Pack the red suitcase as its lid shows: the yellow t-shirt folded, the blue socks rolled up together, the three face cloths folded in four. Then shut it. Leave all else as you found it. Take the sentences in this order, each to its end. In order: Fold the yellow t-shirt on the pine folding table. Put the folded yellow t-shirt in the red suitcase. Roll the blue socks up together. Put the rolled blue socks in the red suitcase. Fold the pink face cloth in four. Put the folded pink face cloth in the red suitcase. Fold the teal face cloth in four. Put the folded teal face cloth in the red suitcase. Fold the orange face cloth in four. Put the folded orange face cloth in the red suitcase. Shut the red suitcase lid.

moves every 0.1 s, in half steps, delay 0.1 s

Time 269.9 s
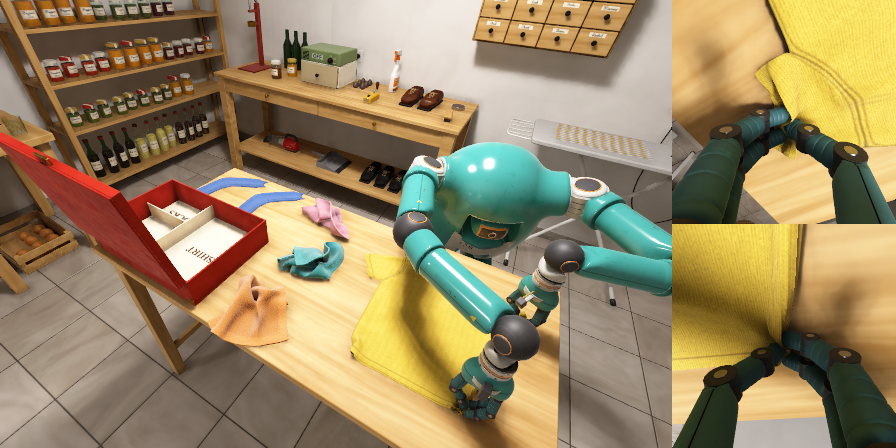C538 R580673322495600493586501450000t500493645i512505647m488504647e552617394 L631670375501600499452502588000t500509645i512497646m488496646e704620371

R497490501 L483474508500490500500
R496492503 L482478509500488500500
R496494503 L482480511500488500500
R497496501 L481482513500488500500
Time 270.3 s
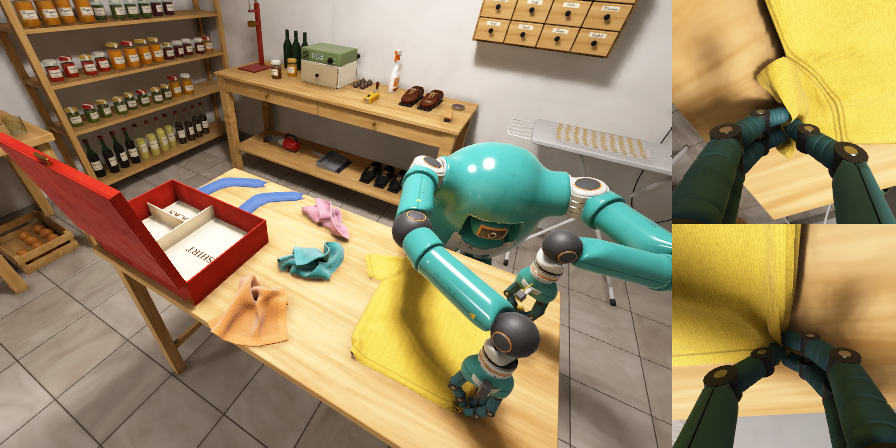C538 R579672322495600493586501450000t500493645i512505647m488504647e551616395 L627665377501600499446501584000t500509645i512497646m488496646e701617371

R497496501 L479486512502486501500
R495496502 L479488512502486501500
R495494502 L479490512500488500500
R495494502 L479492512500488500500
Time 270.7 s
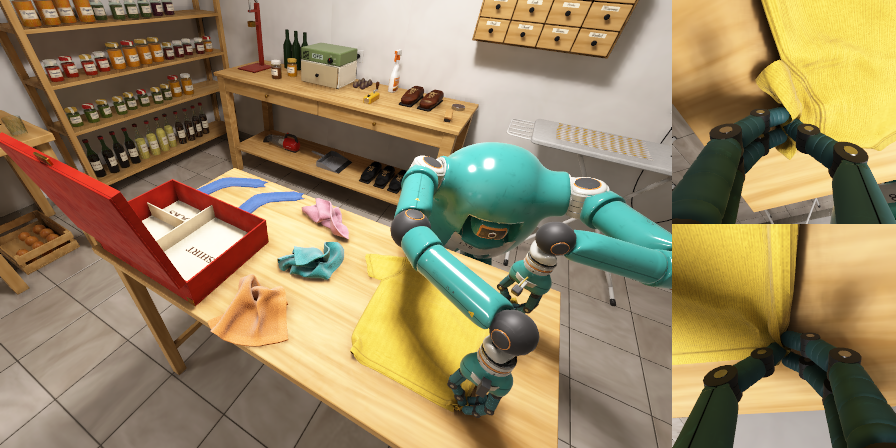C538 R578670323495600493586501450000t500493645i512505647m488504647e550615395 L622661380500600499437501578000t500509645i512497646m488496646e695615371

R496494505 L482492511500488500500
R496494505 L482492511500488500500
R494494504 L480494510500486500500
R494496504 L480496510500486500500
